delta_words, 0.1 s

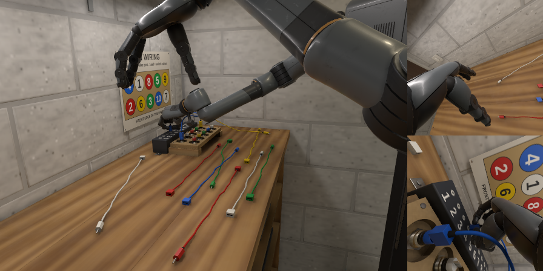R -149 294 1191, -12 80 59, -96 -25 14, 0, tips 14 34 108, 25 56 110, 6 45 64, -14 43 56. L -76 36 513, 0 100 0, 100 0 4, 96, tips 17 13 122, 29 -106 123, 6 -107 125, -18 -107 121. Base. Camera 1226, -1 27 96, 100 2 0

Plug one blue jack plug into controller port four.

R down 6 away 3 tipaway 0 open 1t505514493i499485490m500500501r500500500 L left 2 down 1 away 2 tipaway 0
